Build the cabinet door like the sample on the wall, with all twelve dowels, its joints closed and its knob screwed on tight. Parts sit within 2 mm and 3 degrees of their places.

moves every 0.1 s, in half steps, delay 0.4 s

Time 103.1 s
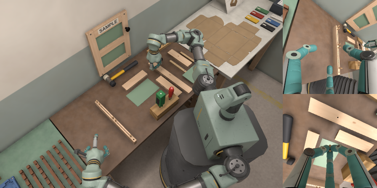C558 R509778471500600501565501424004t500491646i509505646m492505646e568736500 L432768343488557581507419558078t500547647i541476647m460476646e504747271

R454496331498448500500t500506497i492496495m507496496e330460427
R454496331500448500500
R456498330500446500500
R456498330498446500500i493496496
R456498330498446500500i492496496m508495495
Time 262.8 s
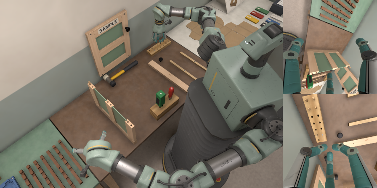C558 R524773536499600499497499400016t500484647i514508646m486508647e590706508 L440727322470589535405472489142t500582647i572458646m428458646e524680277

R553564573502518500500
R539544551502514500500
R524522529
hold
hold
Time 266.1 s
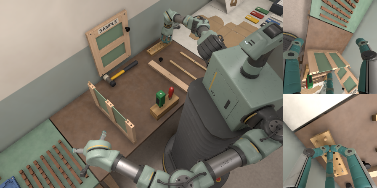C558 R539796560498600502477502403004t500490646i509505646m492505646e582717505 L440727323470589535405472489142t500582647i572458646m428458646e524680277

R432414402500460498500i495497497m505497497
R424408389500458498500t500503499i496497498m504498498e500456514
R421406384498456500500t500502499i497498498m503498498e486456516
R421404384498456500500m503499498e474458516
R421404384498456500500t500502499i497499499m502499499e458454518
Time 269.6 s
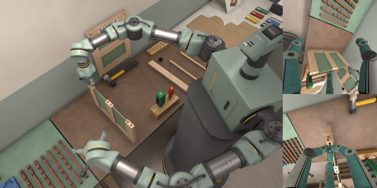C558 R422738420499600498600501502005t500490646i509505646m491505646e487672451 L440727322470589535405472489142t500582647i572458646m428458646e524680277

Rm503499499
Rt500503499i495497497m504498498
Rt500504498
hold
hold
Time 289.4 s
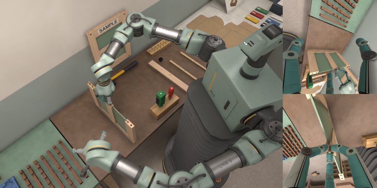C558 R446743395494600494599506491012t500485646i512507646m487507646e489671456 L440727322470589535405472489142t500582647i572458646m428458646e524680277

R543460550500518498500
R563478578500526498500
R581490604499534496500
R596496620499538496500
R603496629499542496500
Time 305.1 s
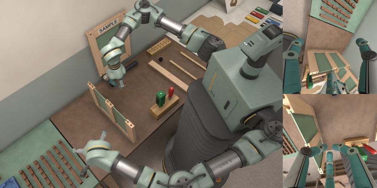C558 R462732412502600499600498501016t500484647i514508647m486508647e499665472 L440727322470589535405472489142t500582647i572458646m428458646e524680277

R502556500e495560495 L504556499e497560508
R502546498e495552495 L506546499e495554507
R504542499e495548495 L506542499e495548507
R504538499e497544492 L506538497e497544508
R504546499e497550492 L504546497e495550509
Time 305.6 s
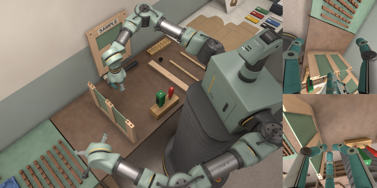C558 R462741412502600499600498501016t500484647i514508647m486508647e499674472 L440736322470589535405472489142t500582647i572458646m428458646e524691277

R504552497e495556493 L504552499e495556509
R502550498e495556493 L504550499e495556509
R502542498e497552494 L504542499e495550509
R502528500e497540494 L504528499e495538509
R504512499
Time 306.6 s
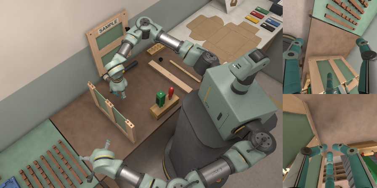C558 R462758412502600499600498501016t500484647i514508647m486508647e499690472 L440753322470589535405472489142t500582647i572458646m428458646e524707277

R529510550502518500500
R546518586502530502500
R560522613502538502500
R569526632502542502500
R574528639502546502500
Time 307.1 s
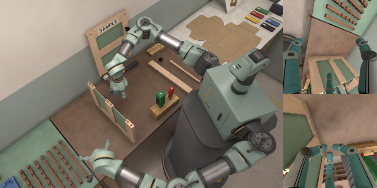C558 R463759415502600499600498498016t500484647i514508647m486508647e501691475 L440753322470589535405472489142t500582647i572458646m428458646e524707277

R576530641502548502500
R576532641502548502500
R578532643503548504500
R576530643505548503500
R579530644505548503500
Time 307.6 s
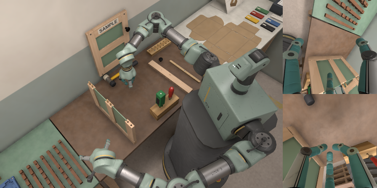C558 R475764440500600500595500470016t500484647i514508647m486508647e519699495 L440753323470589535405472489142t500582647i572458646m428458646e524707277

R577530645502548502500e639562543
R577530645502548502500e640560533
R576530643503548504500e636556521
R576530643503548504500e631546512
R576530643503548504500e620538503
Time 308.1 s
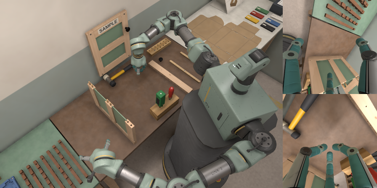C558 R491771472498600502578503438016t500484647i514508647m486508647e548710509 L440753322470589535405472489142t500582647i572458646m428458646e524707277

R577530645503548504500e609532497
R577530645503548504500e598528492
R577530645503548504500e587524490
R579530644503548504500e575522488
R577530645503548504500e561520487
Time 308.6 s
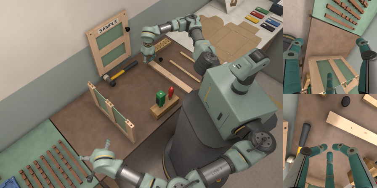C558 R505778501497600503554505416016t500484647i514508647m486508647e575720512 L440753322470589535405472489142t500582647i572458646m428458646e524707278

R577530645501548504500e547522487
R576530643501548506500e533522489
R576530643501548506500e521520491
R576530643503548506500e507516495
R576530643503548504500e490516497
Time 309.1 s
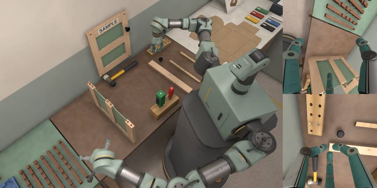C558 R518784527496600505526506404016t500484647i514508647m486508647e590725510 L440753322470589535405472489142t500582647i572458646m428458646e524707278

R573528635501546504500e474516502
R566524622501542504500
R552518596501534504500
R538512569503524504500
R524506541
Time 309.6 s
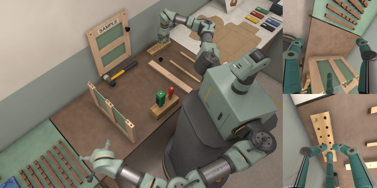C558 R533790556494600506494506400016t500484647i514508647m486508647e592728509 L440753322470589535405472489142t500582647i572458646m428458646e524707278

hold
hold
hold
hold
hold
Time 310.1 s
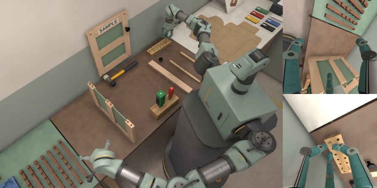C558 R540794570493599507478506403016t500484647i514508647m486508647e587729510 L440753322470589535405472489142t500582647i572458646m428458646e524707278

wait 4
R502512498500502500500
R502528498
R500538498
R500538498t500504500i496498500m504498500
R502526500t500505500i495497500
R502512498t500505500m504498500
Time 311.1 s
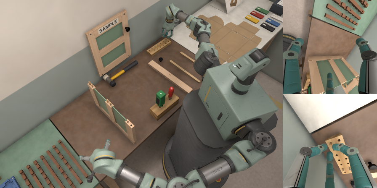C558 R540795570493599508477506403016t500484647i514508647m486508647e586730509 L440753322470589535405472489142t500582647i572458646m428458646e524707278

Rt500505497i493496496m507496496
R502496498t500511495i486492492m514492492 L508496497500504502500
R502478500t500506497i492495496m508495496 L523494495501524506500
R502456498t500507497i491495495m509495495 L543492492504550512500
R501432490t500508496i489494494m511494494 L565488489507580521500
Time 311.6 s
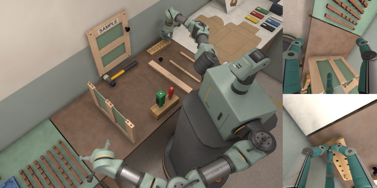C558 R540801570493599508477506403006t500489646i509505647m490505646e585733509 L440753322470589535405472489142t500582647i572458646m428458646e524707278

R497420478500498500500i490494494m510494494e523466505 L579486485508596531500
R490430455500490500500t500507497i491495495m509495495e531476502 L575486486510590531500
R480446430500480498500t500506497i492496495m508495495 L559488490510570527500
R468458401500470498500i493496496m508496496 L538492495506544517500
R461462376497462496500t500505497m507496496
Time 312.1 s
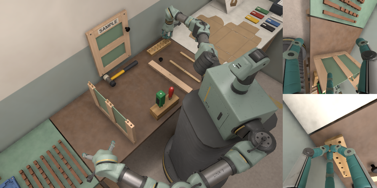C558 R540794570493599508477506403003t500490646i508504646m492505646e588728510 L447752322475586544408465516142t500582647i572458646m428458646e529709270

R454460357497458496500e535490493
R454458345497456496500t500505498i494496497m506496497
R452456341498456498500i494496496m507496496
R454456341498456498500t500506497i493496496
R452456341497456496500t500506497e481482509 L504498499
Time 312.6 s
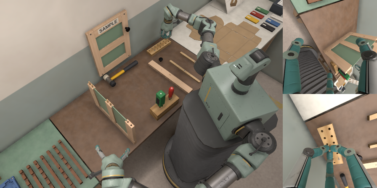C558 R533784550494600507496506400003t500490646i508504646m491505646e596725509 L456750321482581556426451547142t500582647i572458646m428458646e532711264

R452456341497456496500t500505498i494497497m506496497e465480513
R450456343498454498500e452484515
R450456343498454498500m506497497e436482517
R452456343498456498500i495497497e420482517
R452456343498456498500t500504498i496497497m505497497e401482516
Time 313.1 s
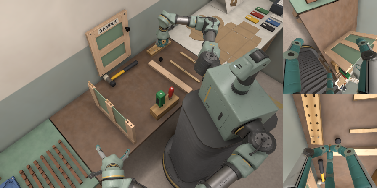C558 R524776522494600505523506403003t500490646i508504646m491505646e596722509 L456750321482581556426451547142t500582647i572458646m428458646e533711264

R452458343498456498500i496497498m504497498e387480514
R452458343498456498500t500503498i496498498e366478507
R454458343498456498500m503498498
R454456343498456498500i496498498
R454454345498456498500i495497497m505497497
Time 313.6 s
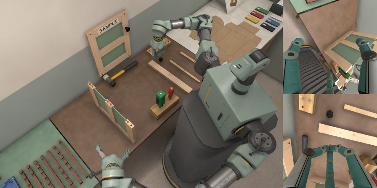C558 R513767488494600502554505416004t500490646i508505646m491505646e581718512 L456751321482581556426451547142t500582647i572458646m428458646e533711264

R452456345498454498500t500505498i494496497m506496497
R452456343498454500500i493496496m507496496
R452456343498456500500t500506497i493495496m508495496
R452456343498456500500i493496496m507496496e332428412
R454456343498456500500i494496496e343428401
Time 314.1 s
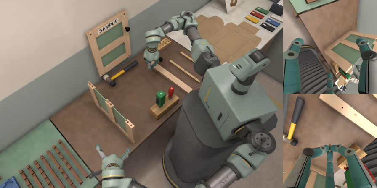C558 R504760461496600500575503434004t500490646i508505646m491505646e551710510 L456751321482581556426451547142t500582647i572458646m428458646e533712264

R452456343498456500500t500505498m506496497e353434389
R454456343496456501500e365442375
R452456343496456501500e379448368
R452456341496456501500i494497497e392450364
R452458343496456503500
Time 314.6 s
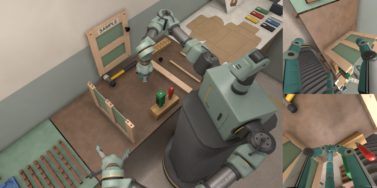C558 R492751427496600498593503462004t500490646i508504646m492505646e518696494 L456751321482581556426451547142t500582647i572458646m428458646e533711264

R454456343496456503500t500504498i495497498m505497497
R454456343496456503500i496497498
R454458345498456502500
R458462356498458502500i496498498m504497498
R464468376498462502500t500503499m504498498
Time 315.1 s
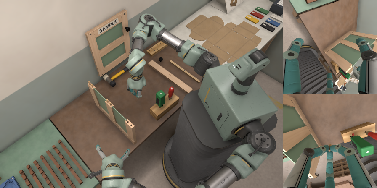C558 R483744399497600496599503489004t500490646i508505646m491505646e497686467 L456751321482581556426451547142t500582647i572458646m428458646e533711264

R475488411496472503500
R484506444i497498498
R492514473m503498498
Rt500502498
Rt500502499i498499499m502498499
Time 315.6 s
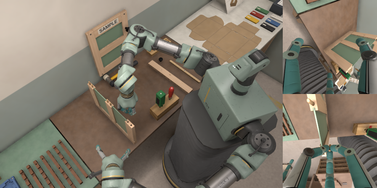C558 R474737370498600494598503517004t500489646i508505646m491505646e488680442 L456751320482581556426451547142t500582647i572458646m428458646e533711264

hold
Rt500505498i495497497m505497497
Ri494496497m506496496
Ri495497497
Rm505497498
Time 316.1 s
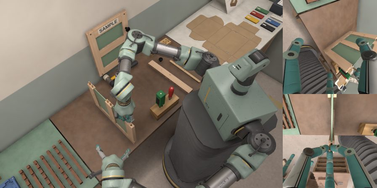C558 R472739365497600493598504522005t500489646i509505646m491505646e487681438 L456751321482581556426451547142t500582647i572458646m428458646e533711264

hold
hold
Rt500504498i496497498m505497497
Ri496498498
Rt500503498i497498498m504498497
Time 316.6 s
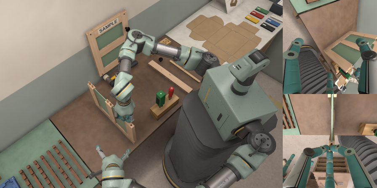C558 R472739365497600493598504522004t500490646i508505646m491505646e487682439 L456751320482581556426451547142t500582647i572458646m428458646e533711264

Rm504498498
hold
Rt500505498i494496497m506496497
Rt500507497i492495496m508495495
hold
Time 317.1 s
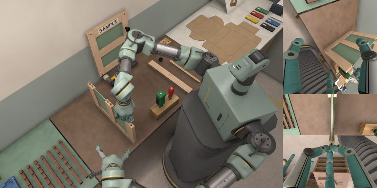C558 R472739365497600493598504522004t500489646i509505646m491505646e487682439 L456751320482581556426451547142t500582647i572458646m428458646e533711264

R502498502
Rt500506497i493496496m507495496 L502498502
Rt500505497m506496496
Ri494497497m506496497
Rt500505498
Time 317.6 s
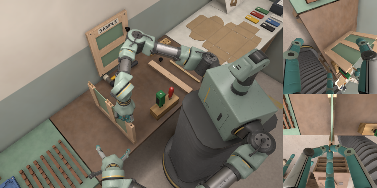C558 R472739365497600493598504522003t500490646i508504646m492505646e487682439 L456751320482581556426451547142t500582647i572458646m428458646e533711264

hold
Rt500506497i493496496m507495496
Rt500506497i494496496m507496496
R506500501502500498500t500505498i495497497m506496497
R510506501506500497500t500504498
R512512498507500495500m505497497
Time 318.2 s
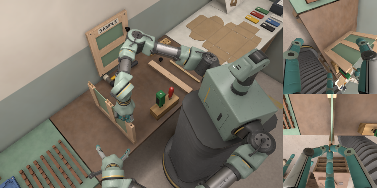C558 R472739365497600493598504522004t500490646i508505646m491505646e487682439 L456751321482581556426451547142t500582647i572458646m428458646e533711264

R510516499i496497498
R506518499t500504498i496498498
R504518499
R502516502
Ri495497497
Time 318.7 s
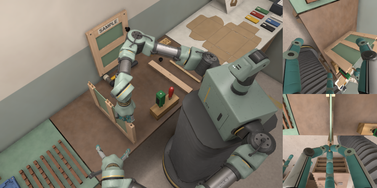C558 R473740365499600495598502522004t500490646i508505646m491505646e487682437 L456751321482581556426451547142t500582647i572458646m428458646e533711264

Rt500505498i494497497
Rm506496497
Ri494496497
hold
Rt500505497
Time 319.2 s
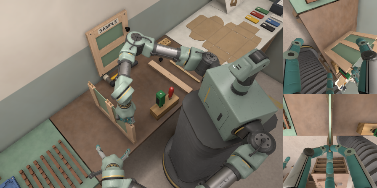C558 R474743365500600496598501522004t500490646i508505646m492505646e486683437 L456751321482581556426451547142t500582647i572458646m428458646e533711264

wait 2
Rt500505498i495497497
Rt500502499i498499499m503498499
Rt500499500i501500500m499500500
Rt500498500i502501500m498501500
Rt500497500i503501500m497502500
Rt500497500i503502500m497502500
hold
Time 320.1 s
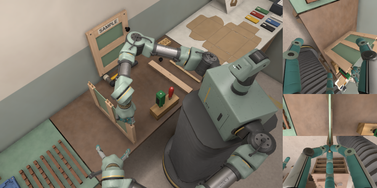C558 R474743365500600496598501522005t500489646i509505646m491505646e486683437 L456751321482581556426451547142t500582647i572458646m428458646e533712264

R504496499t500498500i502502500
Rt500498500i502501500m498501500
R504480499t500498501i502501501
R502458500
R505440507
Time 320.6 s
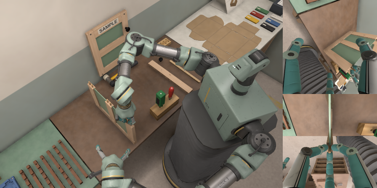C558 R474743365500600496598501522014t500485646i513507646m487507646e486684437 L456751321482581556426451547142t500582647i572458646m428458646e533711264

R509434519500504500500m500501501
R519446546500510500500
R529466575500518500500
R540484610502528500500
R547494635502534500500
R552496652502538502500
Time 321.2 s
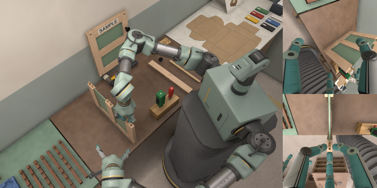C558 R474734367500600496598501520017t500483647i514508647m486508647e488678439 L456751320482581556426451547142t500582647i572458646m428458646e533711264

R554496658504540501500
R553496660504542499500
R551496661504542499500
R549498663502542500500
R545498663504540499500
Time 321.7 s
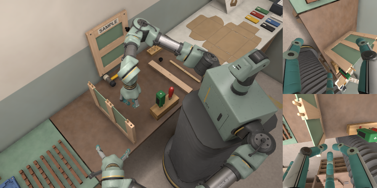C558 R481732390498600497600502501017t500483647i514508647m486508647e497679464 L456751321482581556426451547142t500582647i572458646m428458646e533712264

R543498664504540501500
R541498664504540501500
R541504662502542502500
R539512662502542502500
R537524660502542500500
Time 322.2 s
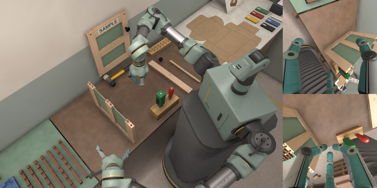C558 R490732422497600499596502473017t500483647i514508647m486508647e517687491 L456751321482581556426451547142t500582647i572458646m428458646e533712264

R534538657502542500500
R531554653502542502500
R529568649504542501500e620572532
R528580645504542501500e625550525
R528586643506542501500e620524518
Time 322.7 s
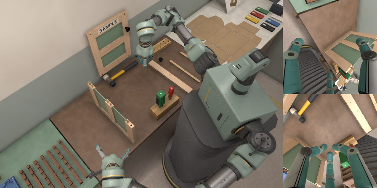C558 R498736458496600500583503444017t500483647i514508647m486508647e541705507 L456751321482581556426451547142t500582647i572458646m428458646e533712264

R526588642505542503500e611514511
R526590640505542503500
R525592638503540506500
R525594638503540506500
R525594638503540506500e553540493
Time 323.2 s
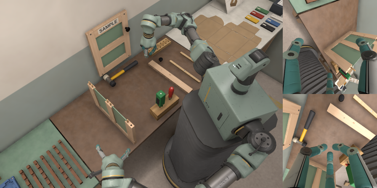C558 R502750484496600502566504425017t500483647i514508647m486508647e566716512 L456751321482581556426451547142t500582647i572458646m428458646e533712264

R525594638503542504500e535544491
R525594636503542504500e521550489
R525594636503542504500e509542491
R524590630503538504500e499526494
R523584622503536504500
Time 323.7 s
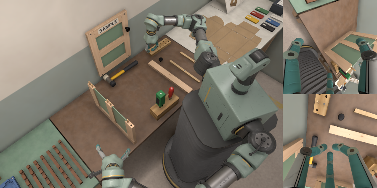C558 R506769512494600505543507410017t500483647i514508647m486508647e580722512 L456751321482581556426451547142t500582647i572458646m428458646e532712264

R520568600503530504500
R514550575503524504500
R511530547
hold
hold
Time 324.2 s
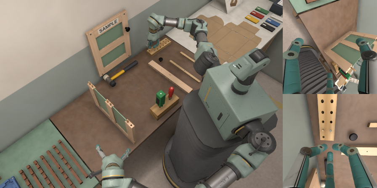C558 R511789540494600507515508401017t500483647i514508647m486508647e580728510 L456751321482581556426451547142t500582647i572458646m428458646e533712264

hold
hold
hold
hold
hold
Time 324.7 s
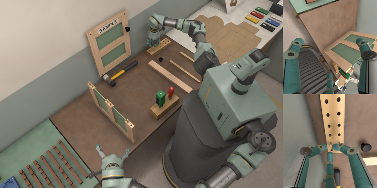C558 R512793546493599508509509401017t500483647i514508647m486508647e579730510 L456751321482581556426451547142t500582647i572458646m428458646e533712264

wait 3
R502496498
hold
hold
R501514496498500502500
R499530496
R502542498
R502540498t500505500i496498500m504497500
R502528500t500506500i495497500m505497500e491524493
Rt500504499i497498499m503498499e493516495
Rt500506497i492495496m508495496
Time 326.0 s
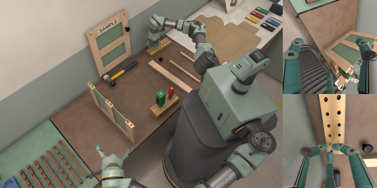C558 R511797546493599507508508401017t500483647i514508647m486508647e579731510 L456751321482581556426451547142t500582647i572458646m428458646e533712264

R502494498t500501500i498499500m501499500
R502476498t500502500i497499499m503498499
R502454498t500505498i493497497m507496497
R503428490t500509495i489494493m511494493
R501414478500498500500t500506497i492495495m508495495
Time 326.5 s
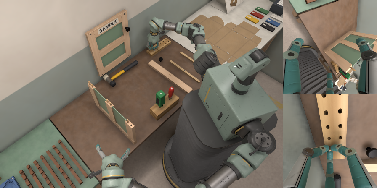C558 R511800546493599507508508401006t500489646i509505646m490505647e578734509 L456751321482581556426451547142t500582647i572458646m428458646e533712264

R499414450500488500500t500504498i494497497m506497497e517464508
R497420422500478498500i495497497e519470505
R495422390500468498500m505497497e517470506
R494418370499464496500t500503498i496497497e513466506
R492414358499460496500m505498497e501468506
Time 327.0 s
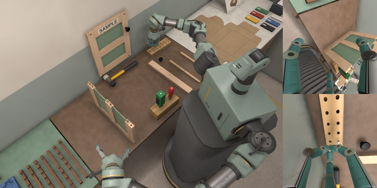C558 R511787541492599507511508401004t500490646i509505646m491505646e581728510 L456751321482581556426451547142t500582647i572458646m428458646e533712264

R491412352499458496500
R491412350499458496500t500505498i494497497m507497497
R491412350497458496500t500507497i491495495m509495495
R493412350497458496500i490495495e445466508
R491410350498458498500i491495495
